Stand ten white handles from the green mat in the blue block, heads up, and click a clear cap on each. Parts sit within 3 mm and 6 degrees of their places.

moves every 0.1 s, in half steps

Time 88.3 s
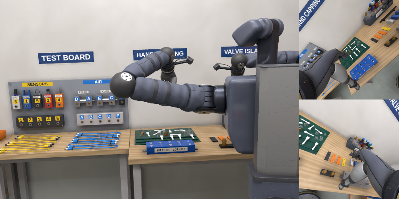C510 R605560596500600500517500599096t515488623i521606624m504606625r487607622l472604602e682513567 L526551573500600500483500401096t515512623i521394624m504394625r487393622l472396602e475526488

hold
Rm500498500
Ri498500500m500481499r500489501l500498501
Ri496500500m500456485r500458494l502476507
Ri495500500m502444462r502436467l506446496
Rm502457456r503448447l507438468
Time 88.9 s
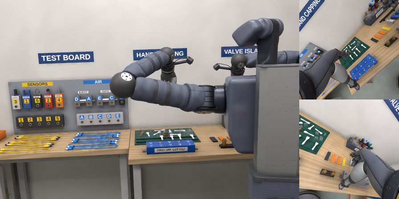C510 R605560596500600500517500599076t515488623i517605624m505554601r488551604l476565606e682513567 L526551573500600500483500401096t515512623i521394624m504394625r487393622l472396602e475526488

Ri498500500m502481468r502476454l504461454
Rm501495486r501496475l502487462
Rm500499493r500500493l500501484
Rm500500495l501500495
R500496500r500500498 L500496500
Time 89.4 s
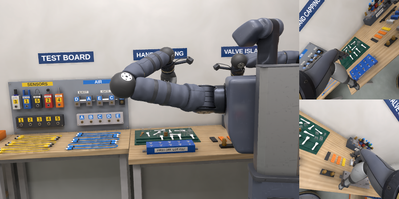C510 R605560596500600500517500599072t515488623i516605624m506544575r490540568l479539561e682513567 L526551573500600500483500401096t515512623i521394624m504394625r487393622l472396602e475526488

R500488500l501500498e500488500 L500488500e500488500
R500476500e500476500 L500476500e500474500
R501464498l500500499e500464500 L500464500e500462500
R501456498e500458500 L501456498e500458500
R500446500e500452497 L501446498e499456504
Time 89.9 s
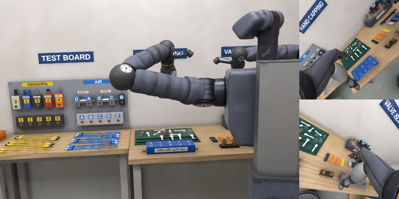C510 R605552596500600500517500599072t515488623i516605624m506544574r490540566l479539560e682506567 L526542573500600500483500401096t515512623i521394624m504394625r487393622l472396602e475519488

R500450500e500454497 L500450500e499458504
R500458500e500458500 L500458500e499460502
R500458500e500458500 L500458500e500456500
R500458500e500458500 L500458500e500456500
R501458498e500458500 L500458500e500458500
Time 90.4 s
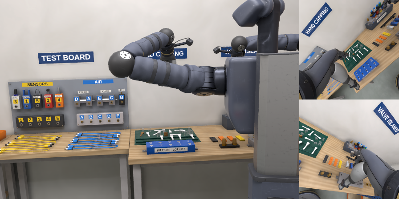C510 R605539596500600500517500599072t515488623i516605624m506544574r490540566l479539560e682494566 L526530573500600500483500401096t515512623i521394624m504394625r487393622l472396602e475508489

R501458498e500458500 L501458498e500458500
R500456500e500458500 L500456500e500456500
R500456500e500458500 L500456500e500456500
R500458500e500458500 L500458500e500458500
R500460500e500458500 L501460498e500458500
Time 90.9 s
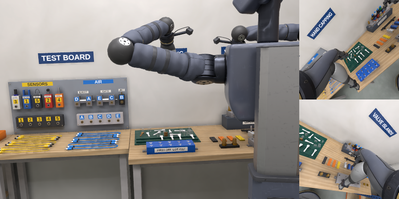C510 R605528596500600500517500599072t515488623i516605624m506544574r490540566l479539560e682483566 L526518573500600500483500401096t515512623i521394624m504394625r487393622l472396602e475497489

R500460500e500458500 L501458498e500458500
R500460500e500458500 L500458500e500458500
R500460500e500458500 L500460500e500458500
R500458500e500458500 L500460500e501456498
R501462498e502460501 L500464500e500458497
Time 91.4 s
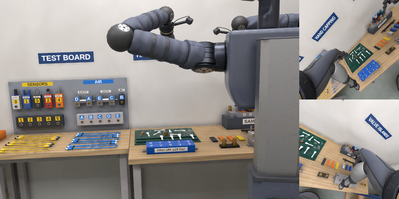C510 R605517596500600500517500599072t515488623i516605624m506544574r490540566l479539560e682471566 L526507573500600500483500401096t515512623i521394624m504394625r487393622l472396602e475485488

R501472498e500468503 L500472500e501462496
R500486500e502482501 L502484501e500478497
hold
L500500500
hold
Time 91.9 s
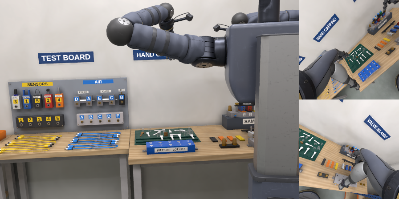C510 R605515596500600500517500599072t515488623i516605624m506544574r490540566l479539560e682467567 L526505573500600500483500401096t515512623i521394624m504394625r487393622l472396602e475480488

hold
R501498498 L501498498
B500500501
B501500506
B501500513
B502500521
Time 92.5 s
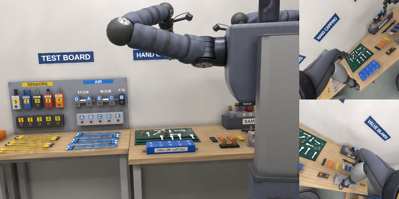C510 R604514596500600500515500599072t515488623i516605624m506544574r490540566l479539560e681467568 L525505572500600500485500401096t515512623i521394624m504394625r487393622l472396602e475480486

B503500527
L497500497 B504500534
B504500540
R499500502 B505500546
B505500552
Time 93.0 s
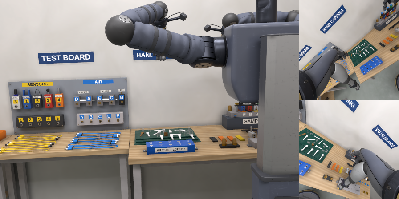C510 R589514597500600500502500600072t515488623i516605624m506544574r490540566l479539560e670467580 L514505563500600500498500400096t515512623i521394624m504394625r487393622l472396602e477480471

R498500499 B506500557
L498498499 B506500562
B507500567
B508501572
B508501575
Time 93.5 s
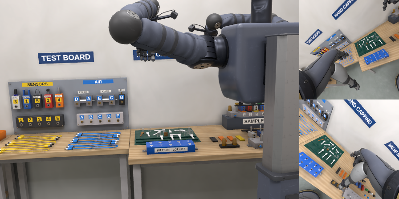C510 R564515594500600500479500598072t515488623i516605624m506544574r490540566l479539560e646467596 L499505543500600500521500402096t515512623i521394624m504394625r487393622l472396602e484481445

L500500500 B508501578
B508501580
R500498497 B509501583
B509501585
B509501586
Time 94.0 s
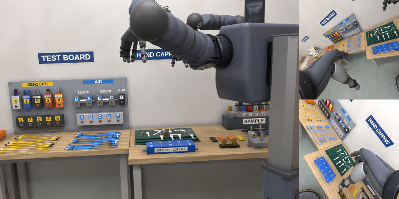C510 R533514581500600500451500587072t515488623i516605624m506544574r490540566l479539560e611467608 L487505514500600500550500413096t515512623i521394624m504394625r487393622l472396602e502481415

R500500500 B509501587
R500500500 L501500498 B509501587
B509501586
B509501584
B509501583
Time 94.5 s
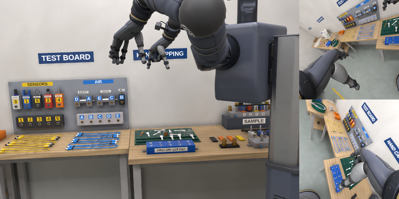C510 R507514559500600500426500567072t515488623i516605624m506544574r490540566l479539560e573467608 L484505480500600500574500433096t515512623i521394624m504394625r487393622l472396602e529481392

B508501581
B508501578
B508501575
B508501572
B507501567
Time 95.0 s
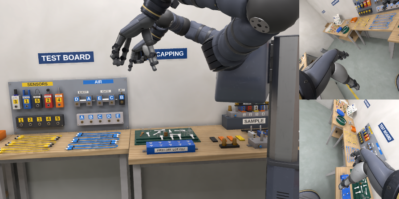C510 R490515533500600500410500543072t515488623i516605624m506544574r490540566l479539560e539467599 L491505450500600500590500457096t515512623i521394624m504394625r487393622l472396602e559481379

B506501562
B506501557
B505501553
B504501547
R500500503 L499500502 B504501540
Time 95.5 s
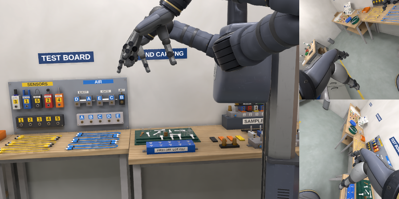C510 R483515511500600500403500523072t515488623i516605624m506544574r490540566l479539560e517467586 L501505431500600500597500477096t515512623i521394624m504394625r487393622l472396602e583481375

B504501534
B503501527
R500500503 L499498504 B502500521
L500498503 B501500514
B500500508
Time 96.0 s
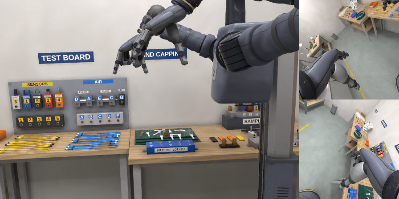C510 R481515502500600500401500514072t515488623i516605624m506544574r490540566l479539560e508467579 L506505423500600500599500486096t515512623i521394624m504394625r487393622l472396602e593480374

B495500506
R500500503 B483500512
B467500524
R513496498 B454499536
R519492493 B447498542
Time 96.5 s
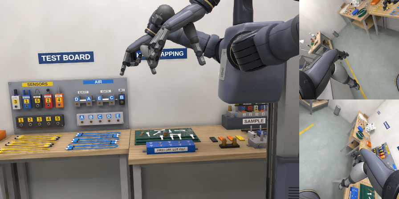C510 R491515495501600500400501509072t515488623i516605624m506544574r490540566l479539560e517467574 L521505418501600500600499491096t515512623i521394624m504394625r487393622l472396602e611480373

B447498541
R503498500 B454498535
B467499525
B484499513
R484506507
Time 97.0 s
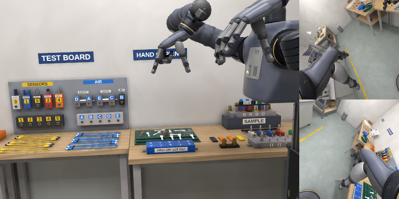C510 R517514482499600500400499498072t515488623i516605624m506544574r490540566l479539560e530467563 L554504408499600500600501502096t515512623i521394624m504394625r487393622l472396602e646480374

L486504501
hold
hold
R508496499
hold
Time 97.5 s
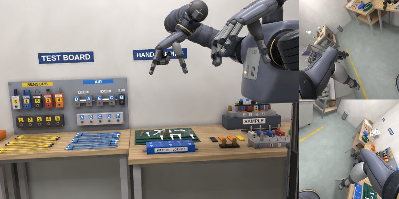C510 R515514482500600500400500498072t515488623i516605624m506544574r490540566l479539560e530467563 L552505408500600500600500502096t515512623i521394624m504394625r487393622l472396602e645480374

hold
hold
hold
hold
B500500500
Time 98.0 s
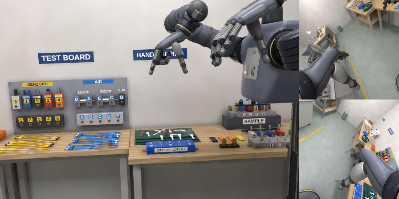C510 R515515482500600500400500499072t515488623i516605624m506544574r490540566l479539560e530467563 L552505409500600500600500502096t515512623i521394624m504394625r487393622l472396602e645480374

R506502500498500499500
R508508497497498492500
R514514493493498486500
R521516491490498481500
R532520488487496475500
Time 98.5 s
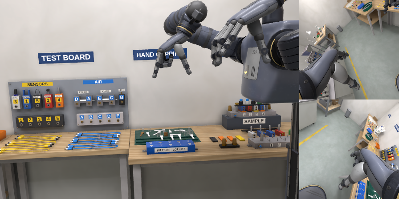C510 R518517481509599496400509497072t515488623i516605624m506544574r490540566l479539560e529470564 L552505409500600500600500502096t515512623i521394624m504394625r487393622l472396602e645480374

R541522483485496469500
R548522481480496462500e490536512
R554520477477496456500e488544516
R559512477474496451500e489552519
R566504475470498446500e489560519
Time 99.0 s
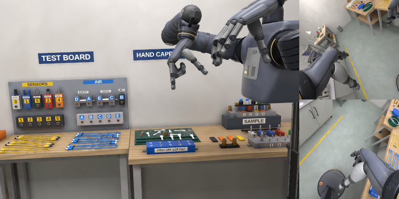C510 R533522474544587479410542488072t515488623i516605624m506544574r490540566l479539560e526481568 L552505409500600500600500502096t515512623i521394624m504394625r487393622l472396602e645480374

R571492476467500440500e490568523
R571480476465502433500e493574523
R565464479463502429500e498578524
R557446486460506426500e502584531
R545430491458508419500e508588531
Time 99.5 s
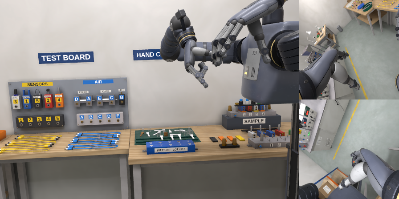C510 R552513468582537456448580470072t515488623i516605624m506544574r490540566l479539560e524500574 L552505409500600500600500502096t515512623i521394624m504394625r487393622l472396602e645481374

R527418499458510414500e514592530
R505408510458514411500e521596531
R479404521458518408500e529602533
R449404535459520404500e538600533
R420414550461520401500e547600535
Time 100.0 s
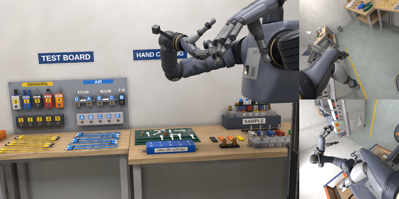C510 R550485471569451447510579440072t515488623i516605624m506544574r490540566l479539560e530525582 L552505409500600500600500502096t515512623i521394624m504394625r487393622l472396602e645480374

R394430565463522399500e555598534
R373454581464522395500e564594536
R355484595466522392500e574590537
R345518604469522392500e581584535
R344554611472522392500e588576536
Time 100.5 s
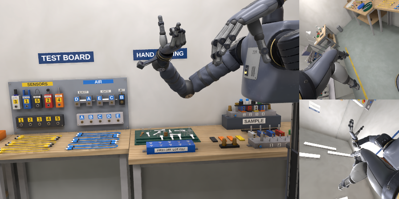C510 R513474493485408464548525416072t515488623i516605624m506544574r490540566l479539560e547548592 L552505409500600500600500502096t515512623i521394624m504394625r487393622l472396602e645480374

R352590618472520392500e593568535
R366622622472520392500e598560537
R389652623475516391500e602550535
R417674618476514393500e603540533
R448688613475512397500e605530532
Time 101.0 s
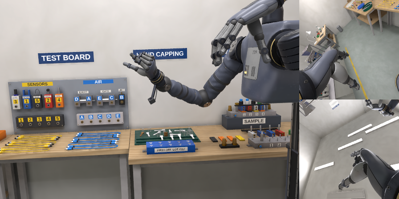C510 R477510526409459489527463411072t515488623i516605624m506544574r490540566l479539560e572561603 L552505409500600500600500502096t515512623i521394624m504394625r487393622l472396602e645480374

R478696605475508400500
R504696603474508401500
R520690612473510403500e598506524
R529678635469518407500e592498521
R533656658468526415500e582492518
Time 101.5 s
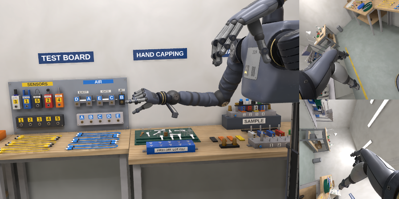C510 R478563556410544497473441424072t515488623i516605624m506544574r490540566l479539560e598562612 L552505409500600500600500502096t515512623i521394624m504394625r487393622l472396602e645480374

R538630670472530426500e570492513
R548606668475532437500e562492508
R559590661480532443500e554492507
R568574651482530447500e549488508
R577560640484528452500e543484508
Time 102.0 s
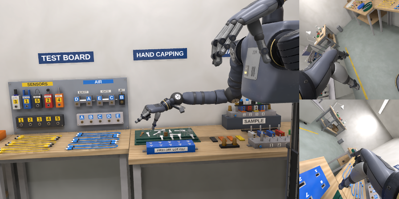C510 R494593599449586501425456451072t515488623i516605624m506544574r490540566l479539560e614558615 L552505409500600500600500502096t515512623i521394624m504394625r487393622l472396602e645481374

R583546627484528457500e540482508
R584534614484526460500e536482510
R583524603483524464500e532480512
R579514589485522469500e529480509
R577506576485520471500e528480508
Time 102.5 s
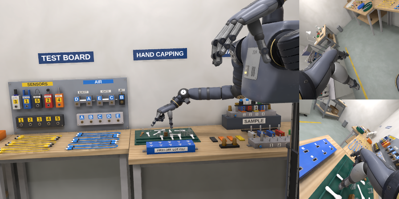C510 R517602628481598494405480475072t515488623i516605624m506544574r490540566l479539560e624553618 L552505409500600500600500502096t515512623i521394624m504394625r487393622l472396602e645480374

R570500566485518477500e525482508
R562496556486516480500e520482507
R555494547489514482500e518484507
R547494538492512485500e516486506
R541494530492510488500
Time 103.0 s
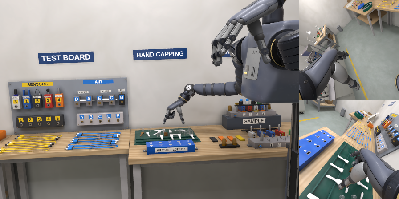C510 R534601642497599484401495490072t515488623i516605624m506544574r490540566l479539560e629549619 L552505409500600500600500502096t515512623i521394624m504394625r487393622l472396602e645481374

R531492522492508491500
R523494517495506493500
R514496512498504496500
hold
R502500501498500499500
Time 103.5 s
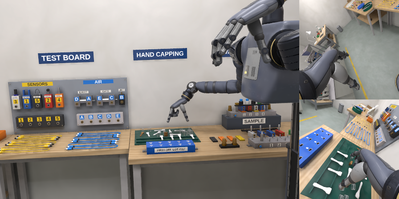C510 R539600645501598480400500495072t515488623i516605624m506544574r490540566l479539560e631547620 L552505409500600500600500502096t515512623i521394624m504394625r487393622l472396602e645481374

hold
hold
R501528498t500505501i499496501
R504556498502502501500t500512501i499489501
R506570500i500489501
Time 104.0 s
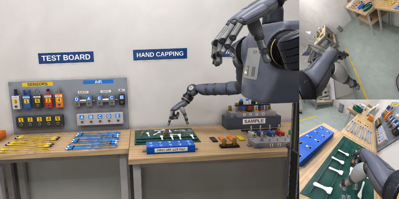C510 R540605645501598479400500496064t515493624i515600625m506544574r490540566l479539560e630549619 L552505409500600500600500502096t515512623i521394624m504394625r487393622l472396602e645481374

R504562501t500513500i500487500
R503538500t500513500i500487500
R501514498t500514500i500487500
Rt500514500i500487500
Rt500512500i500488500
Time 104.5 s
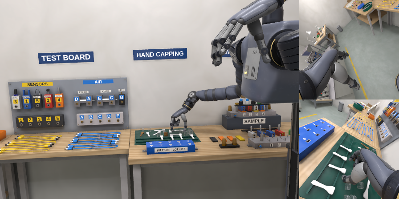C510 R540614645501598480400500496033t515513624i515580625m506544574r490540566l479539560e629553617 L552505409500600500600500502096t515512623i521394624m504394625r487393622l472396602e645481374

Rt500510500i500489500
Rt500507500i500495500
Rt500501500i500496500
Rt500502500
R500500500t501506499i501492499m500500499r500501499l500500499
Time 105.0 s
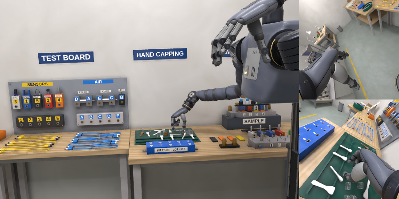C510 R540614645501598480400500496019t515522624i515570625m506544574r490540566l479539560e629553617 L552505409500600500600500502096t515512623i521394624m504394625r487393622l472396602e645481374

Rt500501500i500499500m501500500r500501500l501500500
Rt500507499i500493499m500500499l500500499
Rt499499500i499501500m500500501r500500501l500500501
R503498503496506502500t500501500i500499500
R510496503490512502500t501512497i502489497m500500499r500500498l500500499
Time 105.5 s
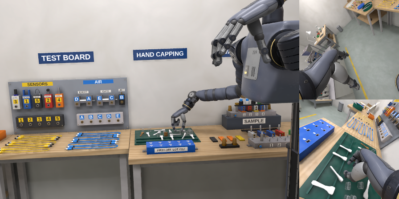C510 R540614645500598479400499498013t515527624i515566625m506543574r490540566l478539560e629553616 L552505409500600500600500502096t515512623i521394624m504394625r487393622l472396602e645481374

R519498506485520503500t500500501i500501500m500501500r500500499l501500500
R522498508480526504500t501513497i502488497m500500498r500500498l501500498
R526500509478530505500t499495502i498506502m500500501r500500501l500500501
R529502509476532503500
R528504508476532503500l500500501
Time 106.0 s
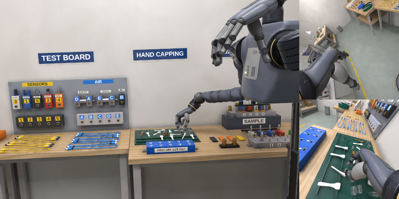C510 R546613647490592463402498522006t515531624i516562625m506544574r490540566l478539559e634555612 L552505409500600500600500502096t515512623i521394624m504394625r487393622l472396602e645481374

R528506508478532505500
R523508507480528504500i500501500
R517508504485522503500
R510506503490512502500
hold
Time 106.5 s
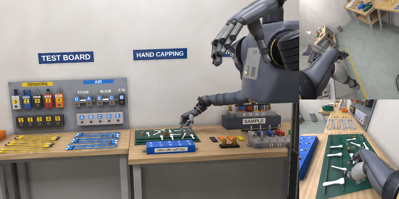C510 R551615648477585452410500543011t515528625i515565625m506544574r490540566l479539560e638558607 L552505409500600500600500502096t515512623i521394624m504394625r487393622l472396602e645481374

hold
R494512498500496500500
R491524495501494498500
R495528496
R498524499
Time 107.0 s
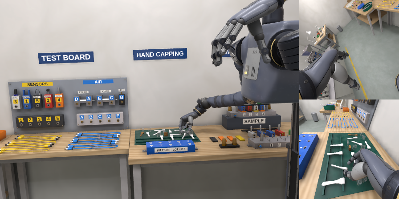C510 R550619647479585452409500540011t515528625i515565625m506544574r490540566l479539560e635559607 L552505409500600500600500502096t515512623i521394624m504394625r487393622l472396602e645481374

R500518500
R500510500
R500504500
hold
hold
Rt500506500i500496500
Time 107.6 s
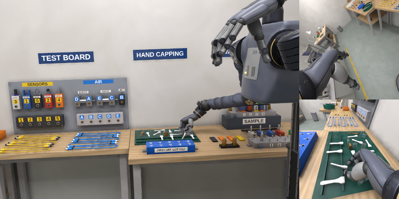C510 R550622647479585452409500541011t515528625i515565625m506544574r490540566l479539560e634560606 L552505409500600500600500502096t515512623i521394624m504394625r487393622l472396602e645481374

hold
Rt500506500i500495500
Rt500506500i500495500
Rt500505500i500495500
Rt500505500i501495500
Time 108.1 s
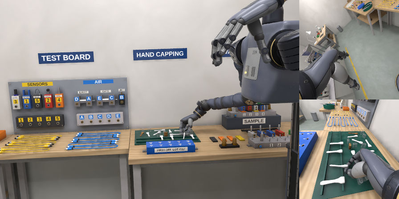C510 R550622647479585452409500541000t515536625i516559626m506544574r490540566l479539560e634560606 L552505409500600500600500502096t515512623i521394624m504394625r487393622l472396602e645481374

Rt500502499i500498499
Rt501506498i501494498m500500499r500500499l500500499
Rt501510496i502490496m500500497r500500497l501500497
Rt501512496i502489496
R500498500m500500497r500500497
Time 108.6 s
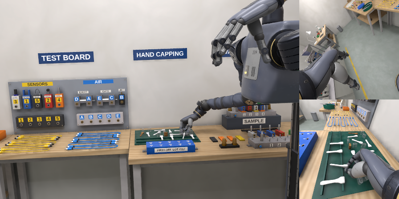C510 R550622647479585452409500541000t515538624i516557625m506544572r490540564l479539557e634560606 L552505409500600500600500502096t515512623i521394624m504394625r487393622l472396602e645481374

R500484500m500500497r500500497l501500497
R501470498503498500500m500500497
R501466490514496499500t501512496m500500497r500500497
R500466479527492497500m500500497r500500497l500500498
R497466466535490493500
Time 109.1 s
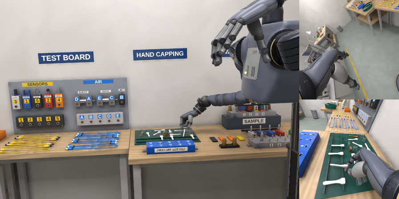C510 R550615646481590460407498538000t515538624i516557625m507544568r490540560l479539554e640558606 L552505409500600500600500502096t515512623i521394624m504394625r487393622l472396602e645481374

R495466459536490492500m500500497r500501497l500501498
R495470454536490494500
R495474448536488494500m500500497l500501499
R495476441538488493500
R495474438538490493500m500501498r499501499l500501499
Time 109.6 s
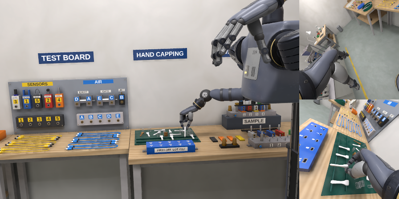C510 R549608634490599492404493526000t515538624i516557625m507544564r490541557l479540552e650554602 L552505409500600500600500502096t515512623i521394624m504394625r487393622l472396602e645481374

R497476436536490494500
R495476435536490494500
R495476435538490493500r500502499l500501499
R495476435538490493500
R497478436536488492500
